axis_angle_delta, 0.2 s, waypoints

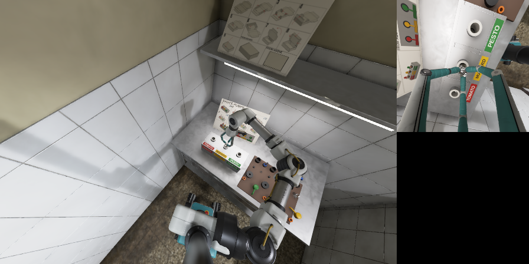R 563 -46 196, -2 1 -100, -85 52 2, 18, tips 0 -15 199, 13 7 199, -13 8 199. Base. Camera 49 15 1097, 51 17 -85, 31 -95 0

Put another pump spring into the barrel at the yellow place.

position: 0.0 0.1 -0.9; rotation: 0.51 0.84 0.19 0.2; gripper: 0.3; thumb: 0.0 0.6 -0.2; index: -0.9 -0.5 -0.3; middle: 0.9 -0.5 -0.3
base: 0.0 0.0 0.0
